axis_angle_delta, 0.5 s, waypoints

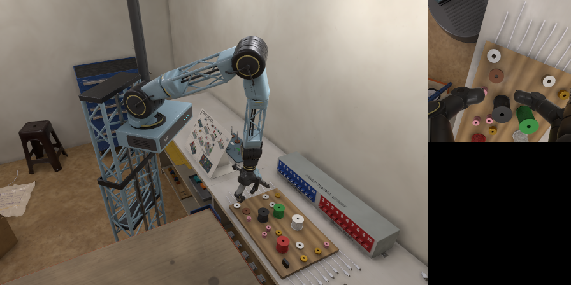R 505 103 118, -1 0 -100, 44 90 -1, 47, tips 0 -37 158, 30 124 157, 0 34 160, -30 123 158. Base. Camera 759 -1016 1156, -30 79 -53, 94 34 -2

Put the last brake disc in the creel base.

position: 0.1 -1.0 -9.1; rotation: -0.50 -0.86 0.02 0.3; gripper: 4.8; thumb: 0.0 0.0 0.0; index: 0.0 0.0 0.0; middle: 0.0 0.0 0.0; ring: 0.0 0.1 -0.1
base: 0.0 0.0 0.0
